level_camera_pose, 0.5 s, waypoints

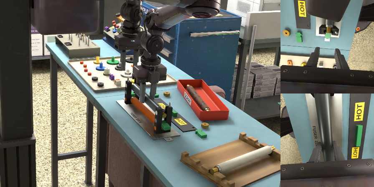R 63 631 1517, -2 100 3, 91 0 41, 27. L -7 569 1674, 0 100 0, -91 0 -41, 38. Base. Camera 706, 2 37 93, 100 -6 0
R516658629498600503591500541027 L498642668500600500409500459038 B500500500

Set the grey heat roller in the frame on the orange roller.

R516662629499600502591500542018
